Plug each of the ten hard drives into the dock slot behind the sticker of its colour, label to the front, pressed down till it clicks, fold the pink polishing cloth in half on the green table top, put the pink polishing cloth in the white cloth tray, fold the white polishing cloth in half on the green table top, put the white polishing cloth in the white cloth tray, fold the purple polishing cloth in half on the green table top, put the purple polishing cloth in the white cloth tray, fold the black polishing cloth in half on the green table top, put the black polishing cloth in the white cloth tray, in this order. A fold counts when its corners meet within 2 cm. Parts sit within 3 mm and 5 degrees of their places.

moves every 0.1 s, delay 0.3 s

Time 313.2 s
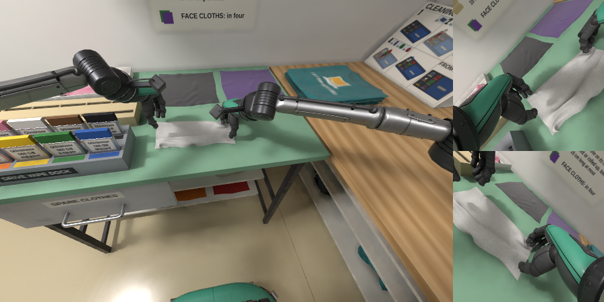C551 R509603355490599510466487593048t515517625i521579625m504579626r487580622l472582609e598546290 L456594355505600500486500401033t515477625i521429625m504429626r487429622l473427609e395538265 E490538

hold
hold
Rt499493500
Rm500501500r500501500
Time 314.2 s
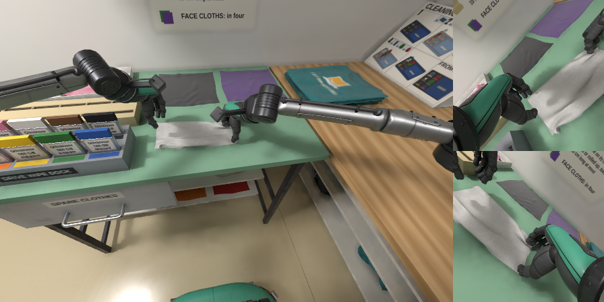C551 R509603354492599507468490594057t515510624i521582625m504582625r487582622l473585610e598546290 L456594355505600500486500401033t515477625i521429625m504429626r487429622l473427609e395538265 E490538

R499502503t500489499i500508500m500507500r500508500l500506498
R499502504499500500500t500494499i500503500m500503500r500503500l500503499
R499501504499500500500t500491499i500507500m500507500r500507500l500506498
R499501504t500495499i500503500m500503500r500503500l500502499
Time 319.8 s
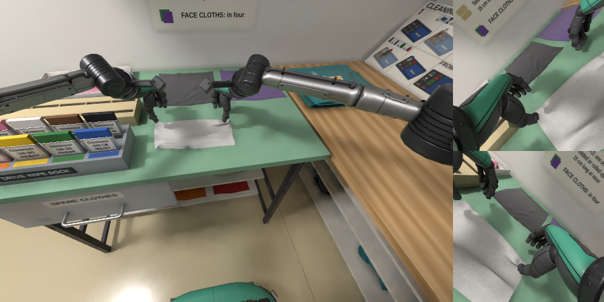C551 R502596369491599507463490592052t515513625i521580626m504580625r487581622l472583610e588543296 L454596366507599510486511402052t515487624i521420625m504419626r487419622l473417609e398540267 E490538

R505503491492501497500t500508499i500496500m500498500 L510503487492502501500t501492499i500504500m500503499
R505505490491502496500t500503500i500497500m500497500l500499500 L510505487491502501500t500497500i500503500m500503500l500501500
R502509494t500505500i500497500m500498500l500499500e497497502 L506509493t500495500i500503500m500502500l500501500
R500512498t501512498i500493499m500496499 L501512498t500488498i500507499m500505499
R500513500t500502500i500498500m500499500 L500514500t500497500i500502500m500501500e502502501
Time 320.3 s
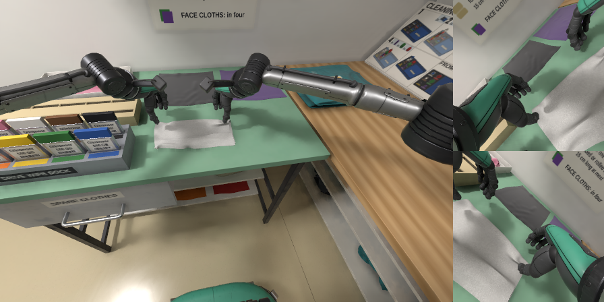C551 R503597366494600501464497593046t515518624i521578626m504579625r487577622l472579610e587543297 L456597363506600503484504401046t515483624i521422625m504421625r487422622l473421609e400540268 E490538

R500511500t500495500i500502500m500499500 L500511500t500504500i500499500
R501508500 L500507500t500508501
R501506500t500496500i500502500 L500506500
R500503500t499500500i500499500r500499500l500501500 Lt500501500m500501500r500501500
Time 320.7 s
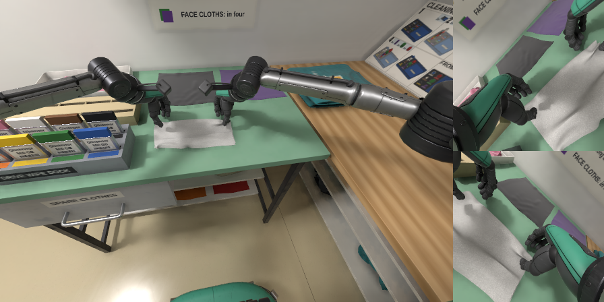C551 R504603365495600498465500594039t515522624i521574625m504576625r487577622l472579610e586544297 L457602362506600500484501401038t515478624i521425625m504424625r487423622l473421609e400541269 E490538

Rt500502500r500495500l500495500 L500502499t500497500i500501500r500502500l500502500
R500501499t500507499i500497499m500499500r500494500l500494500 Lt500493500i500503500m500502500r500506500l500506500
R501501499t500500501i500499500r500497500l500497500 L499501498t500500501i500501500m500501500r500504500l500504500
R501501499t501507499i500496500m500498500r500498500l500498500 Lt500494499i500503500m500503499r500505500l500504500
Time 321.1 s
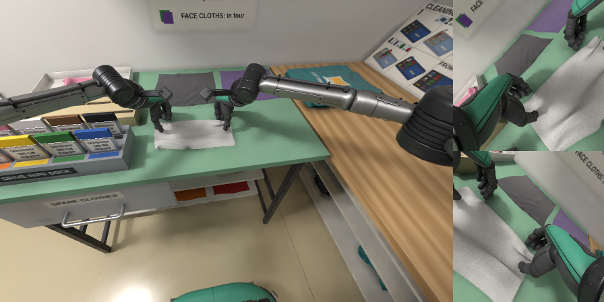C551 R504604365495600498465500594043t515518624i521576625m504576625r487576622l472579610e586544297 L457604362506600500484501401043t515482624i521424625m504424625r487423622l473422609e401542269 E490538

R501501499t500501500i500499500 L499501499t500498500m500503500r500501500l500501500
R501501498t500503500i500497500m500496500 L500500498t500497499i500501500m500501500r500502500l500502500
Rt500503500i500497500m500496500r500498500l500498500 L500500498t500490498i500504499m500502499r500502500l500502500
R501501499i500496500m500496500 Lt500501500i500501500m500501500
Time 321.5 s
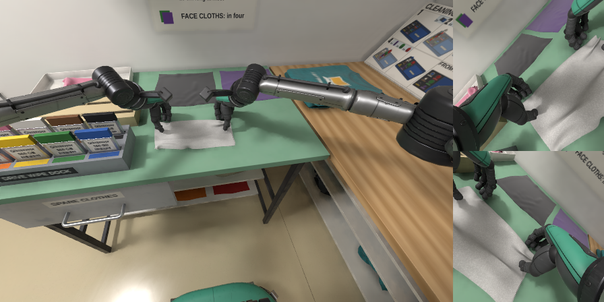C551 R504604365495600498465500594037t515522624i521572625m504575625r487571622l472574610e587544297 L457604361506600500484501401036t515477624i521427625m504427625r487429622l473427609e400542269 E490538

R501501499t499503500i500496500m500496500r500497500l500497500 L500500499t500495500i500503500m500502500r500502500l500503500
R501501498t500505499m500499500r500496500l501496500 L500500498t500502501i500500501r500502500
Rt501517496i500492498m500496499r500496500l501496500 Lt500499501i500503501m500504501r500503500l500503500
R500501499t502528491i500486496m500493498r500497500l500496500 L500500499t500499501i500504501
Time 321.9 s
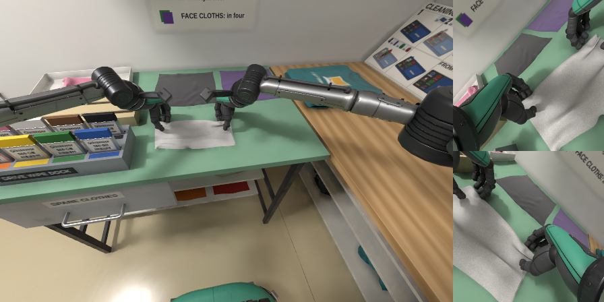C551 R504604364495600498465500594030t516524624i521569625m504570625r487569622l472571610e587544297 L457604361506600500484501401029t515473623i521429625m504429625r487431622l473429609e400542268 E490538

R500500499t502526491i500487496m500492498r500497500 L500500499t500498501i500506500m500505500r500503500l500503500
R500500498i499490497m500494499r500496500l500496500 L500500498t500496499i500505499m500502499r500505500l500505500
R501499498t501512495i499491497m500495499r500496500l500496500 Lt501484495i500509497m500505498r500506500l500506500
Rt501510495i499491497r500496500l500496500 L500501498t502476491i500513496m500507498
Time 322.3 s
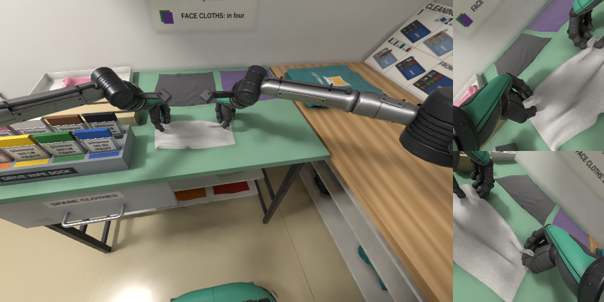C551 R504605364495600498465500594002t517544619i521558623m504564623r487565622l472567610e588544296 L457604360506600500484501401023t515471624i521433626m504433626r487434622l473432609e399542268 E490538

R500499499t501508497i500491498r500497500l500497500 Lt502482493
Rt500505499i500492499m500497500r500497500l500497500 Lt501492497i500506498r500502500l500501500
Rt500503499i500494498 Lt500495499i499505499r500502500l500502500
Rt500502500i500495499r500497500l500497500 Lt500498499i499504499
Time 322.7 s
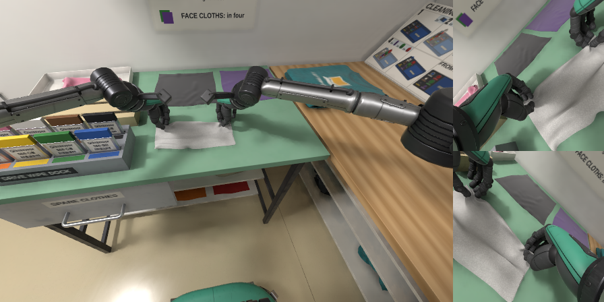C551 R505605363495600498465500594000t516545619i520559623m504561623r487560622l472562610e588544296 L457604359506600500484501401000t516456620i521442624m504440624r487440622l473438609e399542267 E490538

Rt499498501i500497499m500499500 Lt500501501i500503500m500500501r500502500l500502500
Rt499496502i500498500m500500501 Lt500504502i500501500m500499501l500502500
Rt499496502i500499500 Lt500504502
Rt499496502 Lt499504502r500502500l500502500
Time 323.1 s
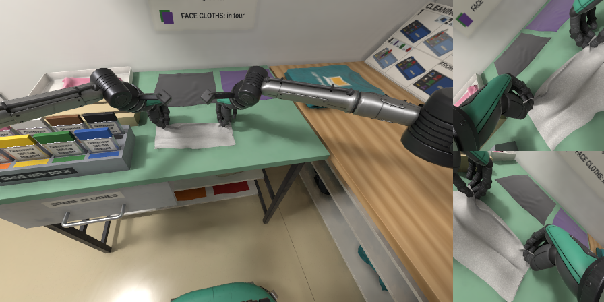C551 R505605363495600498465500594001t517543621i521558625m504560624r487556622l472558610e588544296 L457604359506600500484501401000t516456621i521442624m504441623r487442622l473440609e399542268 E490538

Rr500499500l500499500 Li500499501
Rt500497501 Lt500503501m500499501
Rr500499500l500499500 Lm500500501
Rt500497501 Lr500501500l500501500
hold
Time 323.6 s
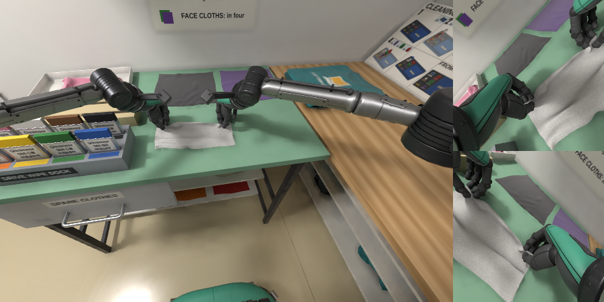C551 R505604363495600498465500594006t515538623i521558625m504560625r487554622l472556610e588544296 L457604359506600500484501401006t516462624i521442625m504441625r487446622l473444609e399542268 E490538

Ri500501501r500501500l500501500 Lt500502501r500499500l500499500
Ri500500501m500498500r500504500l500504500 Li500501500m500502500r500496500l500496500
Rt500501500m500499500r500500499l501500500 Lt500498500m499500500r500501500l500501500
Rt500506498i500496498m500498499 Lt500494498i500504499m500502499
Rt500509498i500495498m500497499r500497500l500497500 Lt500493498i500504499
Rt501509497 Lt500493498i500504499
Rt501513495i500493497m501496498 Lt501490496i500506497m500503499
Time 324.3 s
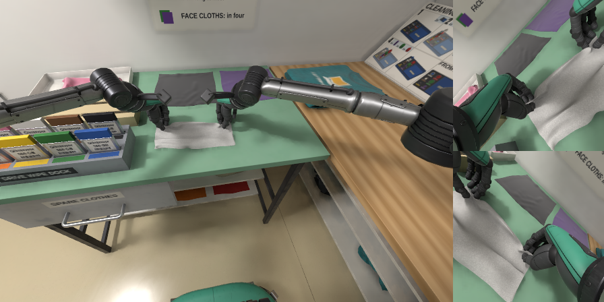C551 R505604363495600498465500594003t516539623i521557625m504559625r487555621l473557610e588544296 L457604359506600500484501401004t516461624i521443625m504441625r487446622l472444610e399542268 E490538

Rt502517493i500490496m501494498 Lt501485494i499509497m500504499r500501500l500501500
Rt503524488i499486494m501493497 Lt503477489i499514494m500506498
Lt503477488i499515494
Rt503524488m500492497 Lt503477488m500506498r500501500l500501500
hold
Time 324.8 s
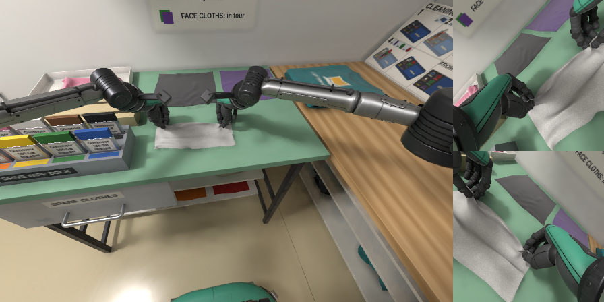C551 R505605363495600498465500594000t516543623i520557625m505558625r487554622l472556610e588544296 L457604359506600500484501401000t516455622i521444625m504445624r487448622l473446609e399542268 E490538

Rt503525488i500485494r500499500l500499500 Li499516494
Lt503477488i499517493r500501500l500501500
Ri499484494
Rt502525487m500492496r500499500l500499500 Lm501506497
Li496516493
hold
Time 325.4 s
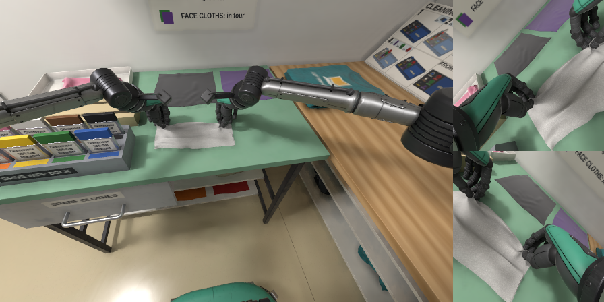C551 R505604363495600498465500594000t516543623i521557625m504557625r487552622l472554610e588544296 L457604359506600500484501401000t517455622i524445625m504445624r487449622l473447609e399542268 E490538

Rm501492497
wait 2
R501494499t503526487i499483493 L500494499
R501488499 L500487499
R501479498r500499500 L500478498
R501474496l501499500 L500473496
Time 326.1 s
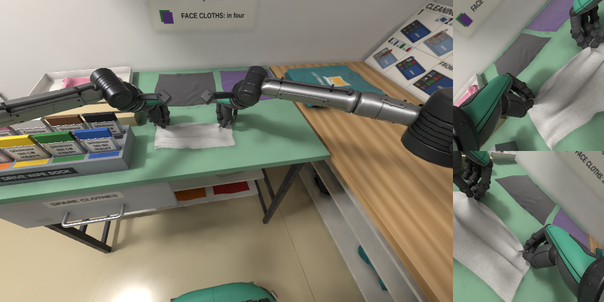C551 R505603363495600498465500594000t516543623i521557625m504557625r487552622l472554610e588544296 L457603359506600500484501401000t516455622i523444625m505446624r487449622l473447609e399541267 E490538

R501472494 L501471495
R501473494499500500500m500492496 L502473494
R501477495 L501477495
R501483496 L501484496499499500500e498490498
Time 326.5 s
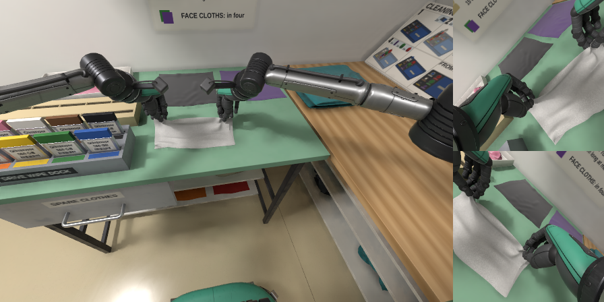C551 R505593361495600499465500594000t516543623i521557625m504557625r487551622l473553610e590541296 L457592358506600500484501401000t516455622i523444625m505446624r487449622l473447609e397538266 E490538

R500491498 L501491498
R500497499
hold
hold
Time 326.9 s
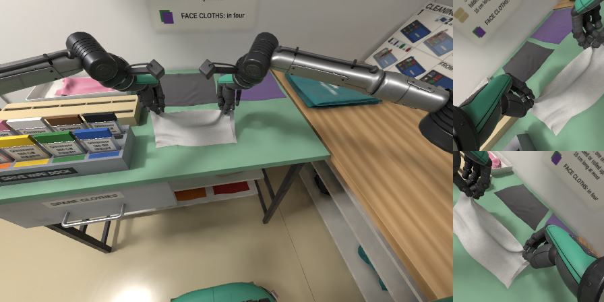C551 R505587360495600498465500594000t516543623i521557625m504557625r487551622l473553610e591538295 L457587356505600500485501401000t516455622i523444625m505446624r487449622l473447609e396534266 E490538

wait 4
R500496499500499500500 L500497499
R500492499 L500493498
R500485498500499500500 L500486497500499500500
R501480497500499500500e503489499 L500481497
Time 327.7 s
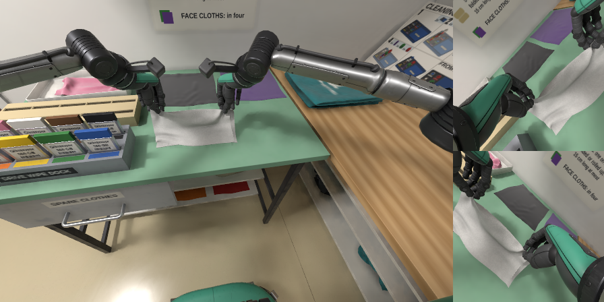C551 R505587360495600498465500594000t516543623i521557625m504557625r487551622l473553610e591538295 L457587356505600500484500401000t516455622i523444625m505446624r487449622l473447609e396534266 E490538

R500476497 L500478497500498500500
R500476499500499500500 L500476497
R499476501500498500500 L500476498500499500500
R498475504 L499476500
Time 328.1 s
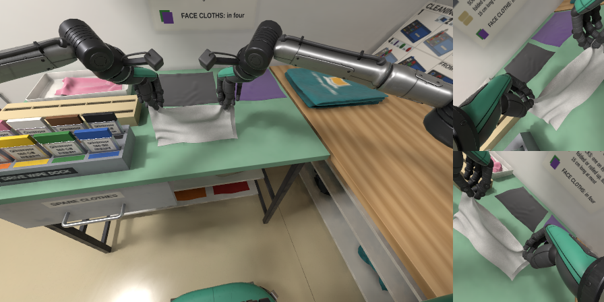C551 R506579359495600498463500593000t516543623i521557625m504557625r487551622l473553610e592535295 L457579355505600500486501401000t516455622i523444625m505446624r487449622l473447609e396532265 E490538

R497476506500499500500 L498476502500499500500
R496477508500499500500 L497476502e503488502
R497478509 L496478503500498500500
R497480508500499500500 L496480503
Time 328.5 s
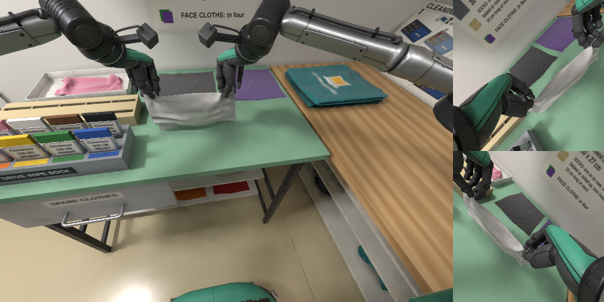C551 R505571360495600498462500592000t516543623i521557625m504557625r487551622l473553610e590531296 L457571355505600500487501401000t516455622i523444625m505446624r487449622l473447609e396529265 E490538

R497484507501498500500 L497484502500499500500
R498490504 L498489501
R499495502 L499494500500499500500
R500498501
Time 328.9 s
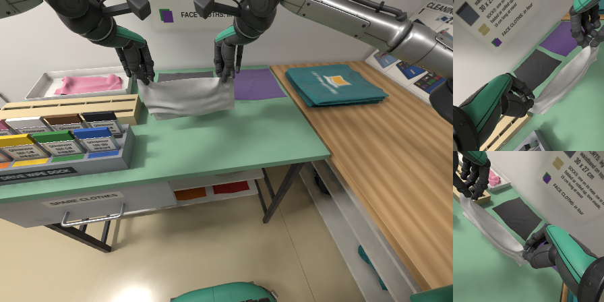C551 R504562363495600497460500592000t516543623i521557625m504557625r487551622l473553610e587529297 L455562356506600500489501401000t516455622i523444625m505446624r487449622l473447609e397525265 E490538

hold
L500500500
hold
hold
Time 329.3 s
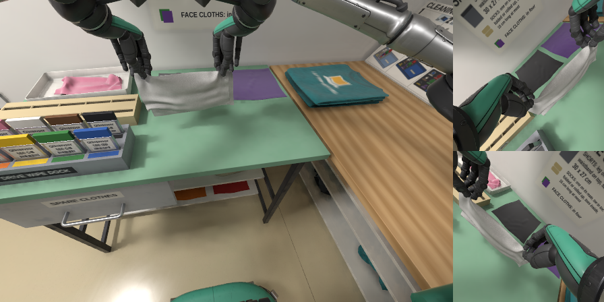C551 R503560364495600498459500591000t516543623i521557625m504557625r487551622l473553610e586528297 L455560356506600500490500401000t516455622i523444625m505446624r487449622l473447609e397524265 E490538

hold
hold
hold
hold
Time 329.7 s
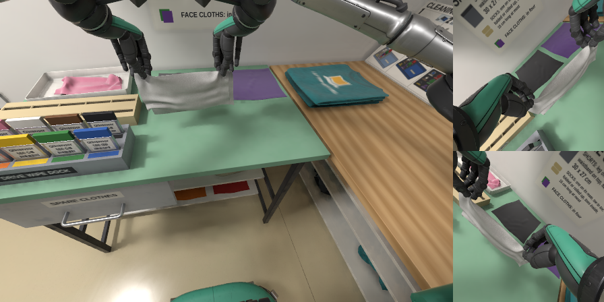C551 R503560364495600498459500591000t516543623i521557625m504557625r487551622l473553610e586528297 L455560356506600500490500401000t516455622i523444625m505446624r487449622l473447609e397524265 E490538

B501501500
B504506501
B509512502
B514518502
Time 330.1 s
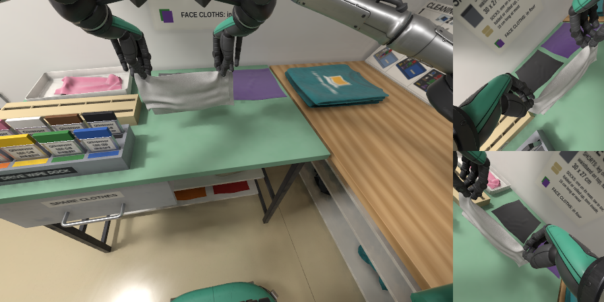C551 R503560364495600498459500591000t516543623i521557625m504557625r487551622l473553610e586528297 L455560356506600500490500401000t516455622i523444625m505446624r487449622l473447609e397524265 E490538

B518524503
B522530504
B526535505
B529539506
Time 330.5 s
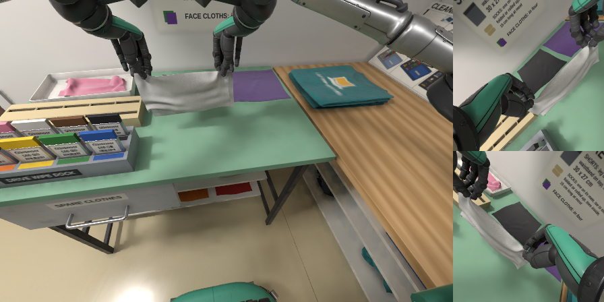C551 R503560364495600498459499591000t516543623i521557625m504557625r487551622l473553610e586528297 L455560356505600500490500401000t516455622i523444625m505446624r487449622l473447609e397524265 E490538

B532543506
B534546507
B536549507
B538551507
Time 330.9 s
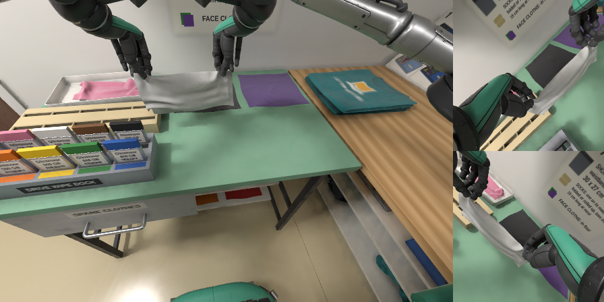C551 R503560364495600498459499591000t516543623i521557625m504557625r487551622l473553610e583528299 L455560356505600500490501401000t516455622i523444625m505446624r487449622l473447609e394524267 E490538

B539552507
B538552508
B537551507
B537549507
